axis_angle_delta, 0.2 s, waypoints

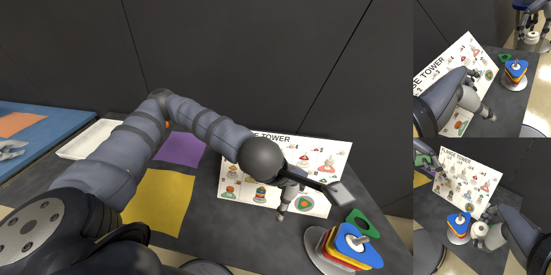R 403 -354 220, -21 34 -92, 85 53 0, 42, tips 15 16 125, 23 73 125, 6 73 125, -10 43 55, -22 41 50. L 368 -71 223, -12 -32 -94, -94 35 0, 72, tips 15 12 123, 15 -106 124, 6 -43 74, -10 -40 66, -21 -39 60. Base. Head 30 42. Camera 123 42 584, 64 37 -67, 50 -87 0

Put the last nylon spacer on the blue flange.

right position: -0.2 3.6 -0.2; rotation: 0.86 0.50 -0.10 0.7; gripper: 2.9; thumb: 0.1 1.9 -0.3; index: -0.1 -0.9 -0.2; middle: 0.0 -1.0 -0.3; ring: 0.0 0.0 0.0; little: 0.1 0.0 0.1
left position: 0.0 0.0 0.0; gripper: 7.3; thumb: 0.0 0.0 0.0; index: 0.0 0.0 0.0; middle: 0.0 0.0 0.0; ring: 0.0 0.1 -0.1; little: 0.0 0.0 0.0
head: -0.4 -0.1
